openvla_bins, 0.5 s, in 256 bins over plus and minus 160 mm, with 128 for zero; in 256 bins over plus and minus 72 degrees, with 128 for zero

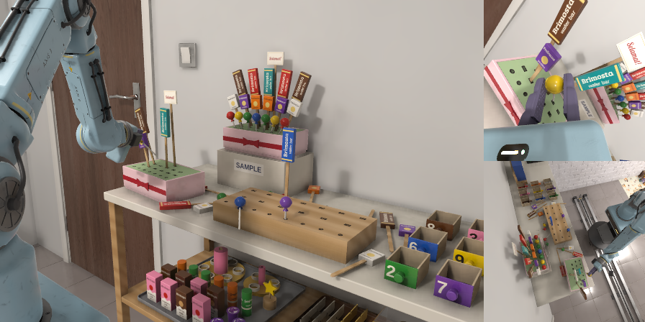R -290 -77 1153, 22 -8 97, 43 -89 -17, 26. Base. Camera 391, 1 -97 -25

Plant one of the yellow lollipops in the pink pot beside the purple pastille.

105 115 153 133 159 173 66 128 128 128
